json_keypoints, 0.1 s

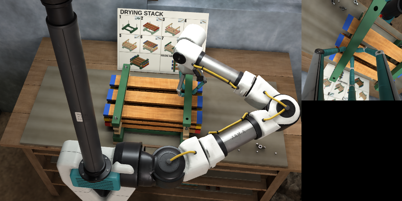R 474 -254 194, 1 0 -100, 1 100 0, 30, tips 0 -27 199, 15 10 198, -15 11 198. Base. Camera -393 -212 1302, 59 7 -81, 10 -99 -1
{"arm": {"points": [473.1, -253.6, 313.8, 473.6, -278.6, 193.8, 474.1, -228.7, 193.8], "thumb": [0.0, -27.2, 199.2], "index": [15.1, 10.3, 197.8], "middle": [-15.4, 10.6, 197.8]}, "base": [0.0, 0.0, 0.000]}

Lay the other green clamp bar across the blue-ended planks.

{"arm": {"points": [473.8, -256.9, 309.4, 474.2, -274.2, 189.5, 474.6, -239.8, 189.4], "thumb": [0.0, -11.9, 195.2], "index": [15.9, 0.6, 196.6], "middle": [-15.2, -0.2, 196.3]}, "base": [-0.1, -0.2, 0.000]}
